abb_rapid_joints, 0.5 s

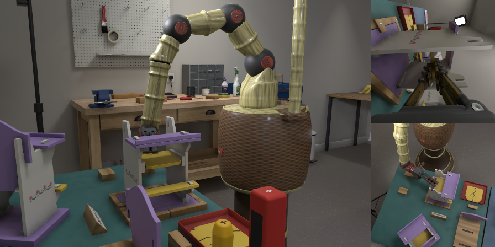R joints -6 38 54 77 100 88 -79, 538 327 143, 8 100 0, 0 0 100, 8. Torso joints 265. Camera 639 1286 419, -21 -96 -19, -98 22 0
MoveAbsJ [-5.9,37.9,53.8,76.8,100.4,87.8,-78.9], vmax, fine, tool0;
g_MoveTo 8.2;
Set_torso [264.9];

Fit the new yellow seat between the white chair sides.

MoveAbsJ [-7.1,37.7,54.0,77.1,101.6,87.5,-79.1], vmax, fine, tool0;
g_MoveTo 0.3;
